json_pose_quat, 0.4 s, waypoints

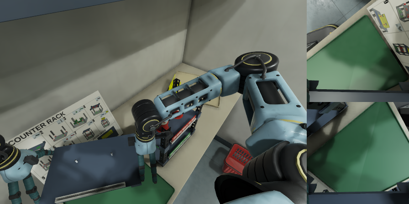R 344 -140 1107, 3 7 -100, -94 33 0, 112, tips 19 -92 115, 19 95 112, -19 78 125, -19 -78 126. L 460 186 1107, -3 -7 -100, 94 -33 0, 112, tips 19 92 115, 19 -92 115, -19 -76 127, -19 79 124. Base. Head -32 44. Camera 125 -43 1613, 61 -38 -70, -53 -85 0
{"right": {"position": [0.344, -0.140, 1.107], "rotation": [0.032, -0.577, 0.816, 0.021], "gripper": 0.112, "thumb": [0.019, -0.092, 0.115], "index": [0.019, 0.095, 0.112], "middle": [-0.019, 0.078, 0.125], "ring": [-0.019, -0.078, 0.126]}, "left": {"position": [0.460, 0.186, 1.107], "rotation": [0.021, 0.816, 0.577, -0.031], "gripper": 0.112, "thumb": [0.019, 0.092, 0.115], "index": [0.019, -0.092, 0.115], "middle": [-0.019, -0.076, 0.127], "ring": [-0.019, 0.079, 0.124]}, "base": [0.000, 0.000, 0.000], "head": [-0.557, 0.770]}

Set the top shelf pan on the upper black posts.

{"right": {"position": [0.364, -0.167, 1.179], "rotation": [0.033, -0.625, 0.779, 0.027], "middle": [-0.019, 0.079, 0.124], "ring": [-0.019, -0.076, 0.127]}, "left": {"position": [0.436, 0.151, 1.178], "rotation": [0.029, 0.779, 0.625, -0.036], "thumb": [0.019, 0.091, 0.116], "middle": [-0.019, -0.074, 0.128], "ring": [-0.019, 0.082, 0.123]}}
